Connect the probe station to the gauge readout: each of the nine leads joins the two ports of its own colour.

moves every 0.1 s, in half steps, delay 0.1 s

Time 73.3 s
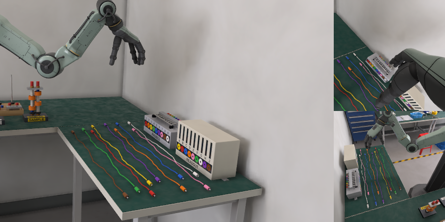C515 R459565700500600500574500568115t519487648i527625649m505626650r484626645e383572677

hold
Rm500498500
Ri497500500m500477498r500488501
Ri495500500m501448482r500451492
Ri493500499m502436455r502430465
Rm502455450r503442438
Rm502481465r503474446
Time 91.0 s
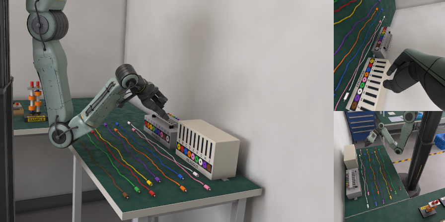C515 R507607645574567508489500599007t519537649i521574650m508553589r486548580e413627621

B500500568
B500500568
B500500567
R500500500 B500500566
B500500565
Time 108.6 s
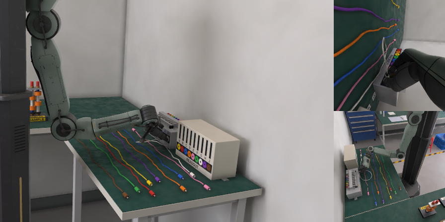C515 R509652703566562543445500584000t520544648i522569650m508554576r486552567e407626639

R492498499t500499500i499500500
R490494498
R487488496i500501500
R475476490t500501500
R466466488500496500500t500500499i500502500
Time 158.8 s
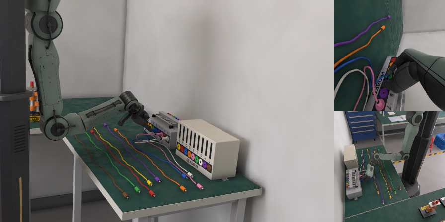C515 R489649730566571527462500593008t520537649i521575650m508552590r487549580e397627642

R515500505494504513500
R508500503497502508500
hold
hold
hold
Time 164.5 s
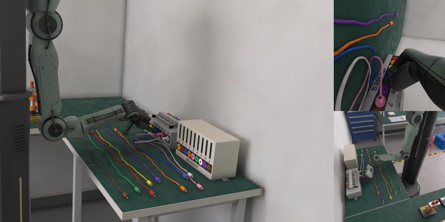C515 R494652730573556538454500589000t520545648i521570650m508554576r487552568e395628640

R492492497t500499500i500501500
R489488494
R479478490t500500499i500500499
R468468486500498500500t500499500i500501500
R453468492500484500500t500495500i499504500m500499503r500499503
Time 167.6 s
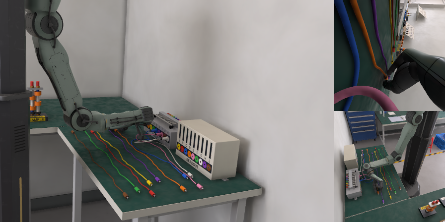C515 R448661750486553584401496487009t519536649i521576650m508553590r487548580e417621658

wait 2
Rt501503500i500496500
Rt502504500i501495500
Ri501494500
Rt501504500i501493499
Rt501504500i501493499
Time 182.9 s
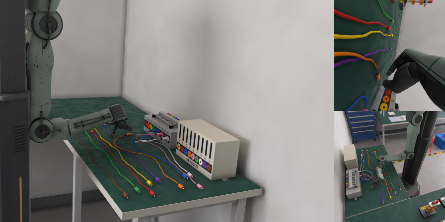C515 R462653736556553563427495569007t520538648i521575651m508553590r487548580e384628633

R500530500
R500532500
R500526500
R500522500
R500516500
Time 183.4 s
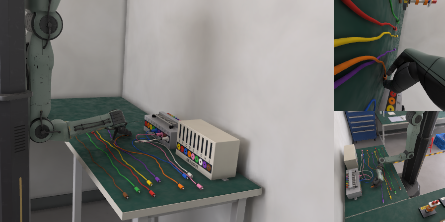C515 R462660736556553564427495569007t520538648i521575651m508553590r487548580e383628633

hold
R500504500
Ri500500499
Rt501499501
Rt501500501i500496500
Rt501504500
Rt502505500i501495500
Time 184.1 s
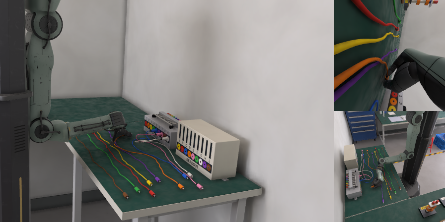C515 R462661736556553564427495569006t518538649i521574651m508553590r487548580e383628633

Rt501502499i500497499
Rt502507498i502490497m500499498r500500498
Rt502513496i503484495m500499496r500500496
R500500500t502516495i503481494
R502486500m500500496r500500496
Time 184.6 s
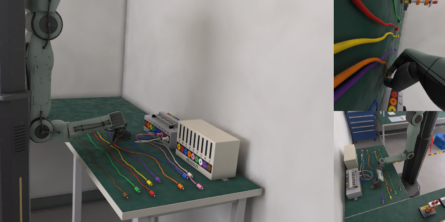C515 R462661737556553564427495568000t519544648i521570650m508552587r487548577e383628633

R504466501498498500500m500500496r500500497
R509448508496492497500t502510497i502490496m500500496r500500497
R517444517493482495500t501505499i501494498m500500496r500500497
R528448529491470492500m500500496r500501497
R536450539488462490500t501508498i501492498m500500496r500501497
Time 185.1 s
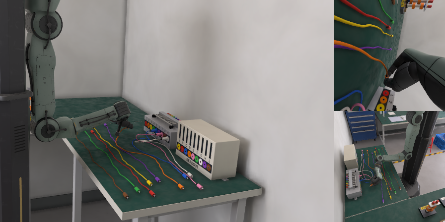C515 R465650739551553567421500561000t519543648i522569650m508553581r487549572e389628636

R541452544488458488500t501510497i501490497m500500497r500501497
R541452544488456486500t502512496i502488496m500501497
R539456543488456486500t502514495i503486495r500501498
R539462543490458486500t502515495i503485494r500502499
R537472543494464487500r500502499
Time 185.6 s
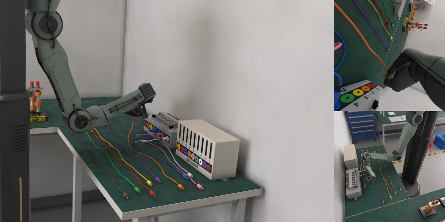C515 R475638751529556578404516524000t519544648i522569650m508554576r487550568e417622655

R534484538496470489500
R529494531495478491500t501510497i501489497m500501499
R524502526497484493500t501508498i500492498
R515512517499490496500t501505498i500494498
R509518506498496498500
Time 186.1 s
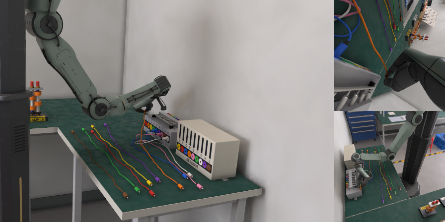C515 R482635761515557581403525500000t519543648i521570650m508554575r487552568e434611668

R504514501
R502504498
hold
R500500500
Rt501505499i501495499m500499501
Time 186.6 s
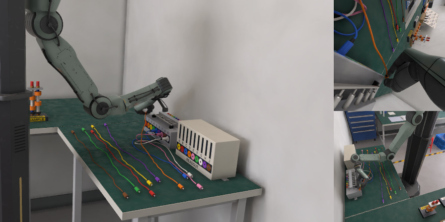C515 R483638761515557581403526499000t519543648i522569650m508555575r487552568e435610669

R502506500t500504499i500496499m500499502r500499501
R502512500t500503500i500497499m500499503r500499502
R504512501t500502500m500499504r500499503
R504510501r500499503
R502510500m500500503r500499503
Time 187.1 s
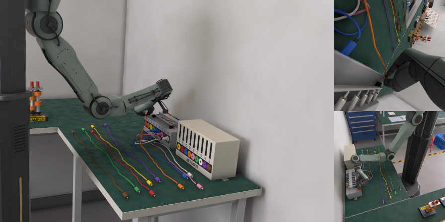C515 R484640761515557581403526499000t519542648i521570650m508553579r487551570e435610669

R502510498
hold
hold
R498504502
Rt503504499i500498500m500500501
Rt503506498r500500501
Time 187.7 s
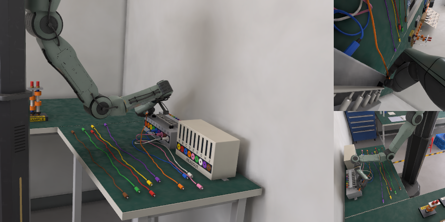C515 R485641761515557581403526500001t518541649i522569650m508553581r487550572e435610669

R498496500t504516495i502489496
R494490499t505526491i504478491m500500499r500500499
R485482495t505530488i506471487m500500497r500501497
R475478490500502500500t504522492i504479491m500500496
R468484482501516504500t503514495i503486495r500501497
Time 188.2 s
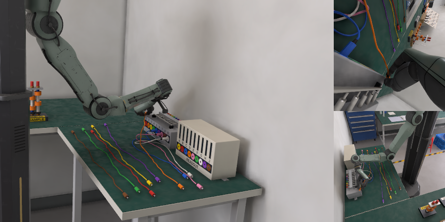C515 R483639760515557581403526500000t519544648i521569650m508553581r487550572e434611669

R465494478501530508500t503513496i502487496m500500497r500501497
R464504474502542511500t503516494i501484494m500501497
R466508472504550511500
R476514474506556511500i503483494
R487516480506558511500t503514496i503485495
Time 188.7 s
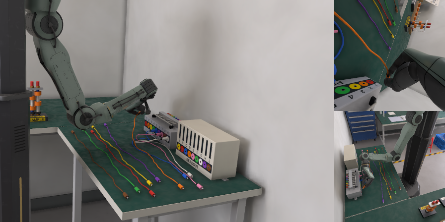C515 R475638754535558574406519530000t519544648i521570650m508554576r487552568e418621658

R494520485508556512500t503518494i503482493
R498522487510554510500t504521492i504479491
R498520487509552508500t504525490i504476489
R500518490509546506500t504528488i504473488
R509528497507538505500t505530487i504471486
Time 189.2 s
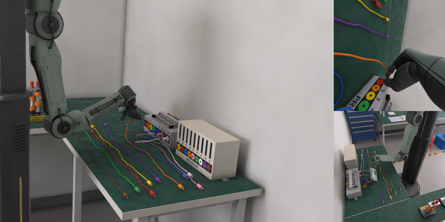C515 R474643749563559551434506574000t519544648i523569650m508554576r487552568e398627645

R519540505506530503500
R523538508504518501500
R519530507502510500500t506530487
R511516506
Rt506525490i505476490r500500499
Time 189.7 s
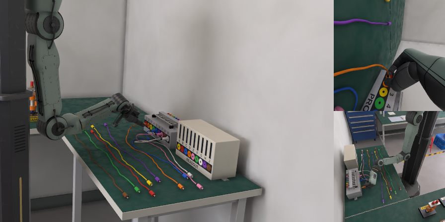C515 R479651749572559537454500589000t518544648i522569650m508554576r487552568e394628642

Rt505518494i503483494m500501499r499501499
Rt504512496i497487495
Rt507509497i492486494
Rt509511497i499485495m500499500
Rt507513496i501487495m500499501r500499500
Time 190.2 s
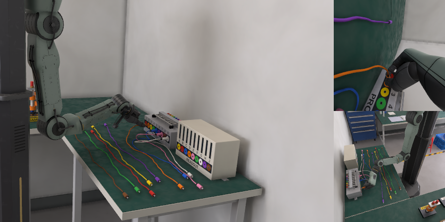C515 R479652749572559537454500589000t518544648i523570650m508555575r486553567e395628643

hold
Rt502515495i501488496
hold
hold
R504502501
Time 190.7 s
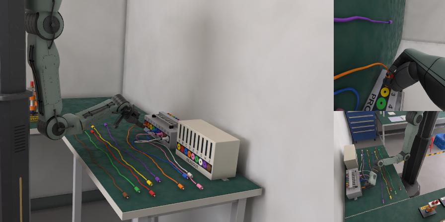C515 R479652749572559537454500589000t522543648i521570650m508554575r486552567e395628643

R508502503t500514495i502486495
R508502503
R506500503
R506500503
R506498503
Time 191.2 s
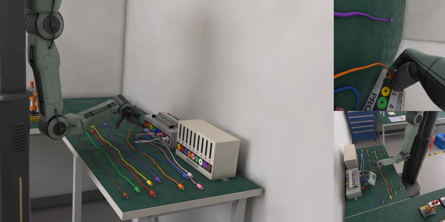C515 R481653750572559537454500589000t521544648i521570650m508554575r486552567e396627644

R505498505
R509500506t501516494i503484494
Rt501520493i503480493
Rt501523491i504477491
Rt502526490i505474489
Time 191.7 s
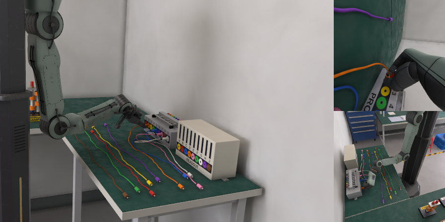C515 R482653750572559537454500589000t521544648i521570650m508554576r486552567e397627644

Rt503529488i506470487
Rt503530486i506468485
hold
R502500498
R500500498
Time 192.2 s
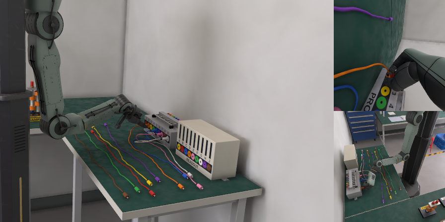C515 R482652750572559537454500589000t521545647i522570650m508554576r486552567e397627645

R500500498t503529487i505469485
R506498499t503522492i504475490m500500499
R512498502t502514495i502482494m500501499r500501499
R513500504i498483493r500501500
R511502506t503518493i495481491
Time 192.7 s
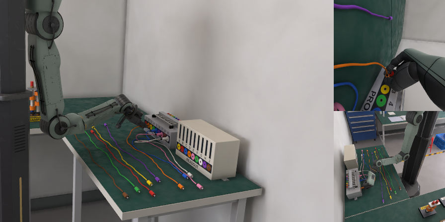C515 R483652750572559537454500589000t520546647i531568650m508554575r486552566e397627645

R515498507t506521492i501477490m500499501r500500501
R517498505t506525490i503474489
R517498505t506529488i504471487
R520496503t506531487i505469486
R522496504t505530487i504469485
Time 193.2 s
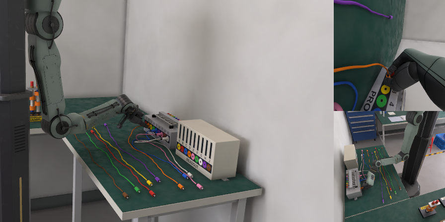C515 R484652751571559537453500588000t520545647i524569650m508554575r486552567e398627646

R523496506t503529487i504468484
R525498506
R526496504
R520496503
R512498502
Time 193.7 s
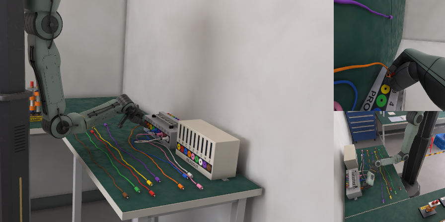C515 R484652751571560538453500588000t521546647i523570650m508554575r486552567e399627646

R504498501
R498498500
R496498499
R496498499
hold
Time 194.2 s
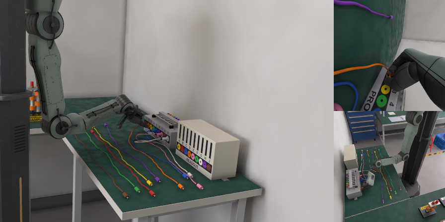C515 R483653751572559537454500589000t519546647i523570650m508554575r486552567e398627645

R496498499
hold
hold
Rt503519492i503478491
R498496500t501505499i501495499
R494492497t500499500i500501500
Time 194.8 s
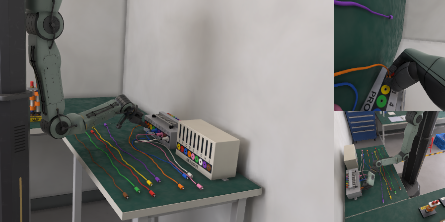C515 R483653751572559537454500589000t519545647i522570650m508554575r486552567e397627645

R490486496
R479478490i500500499
R468470484500496500500t500500499i500500499
R455468488500486500500t500497500i499503500m500500501r500500501
R446470497502474500500t500495501m500500502r500498505
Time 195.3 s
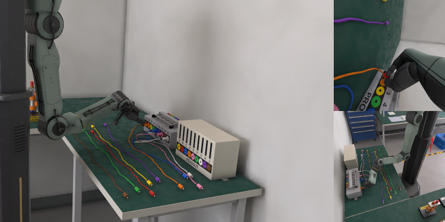C515 R478647749571559539451500587000t519544647i523571650m508554576r486552567e395628643

R442484508502460500500t501495501m500499509r501497508
R444496519502450500500i499501500m500499506r501497508
R445500525504446501500t500498501m500499509r500499506
R447500527504444501500m500500507r500499504
R447500527504444501500r500499503
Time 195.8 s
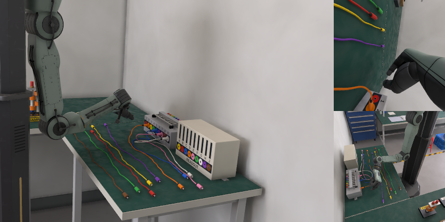C515 R461644753549557566420499560006t519538649i521575650m508552586r486549577e396627643

R447500527504442501500
R449500528504442503500r500500501
R448500530502444502500
R448502532502446502500
R450502530502446502500
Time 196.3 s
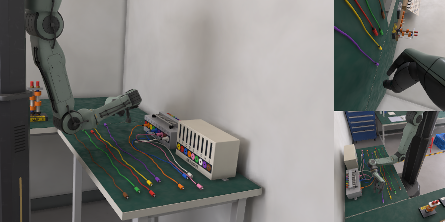C515 R444643762509555583401497512007t519538649i521575650m508553589r486548580e407624654

R457504527501450504500
R463512524501458504500
R470528519502470502500
R480540513500480500500
R489538506500488500500
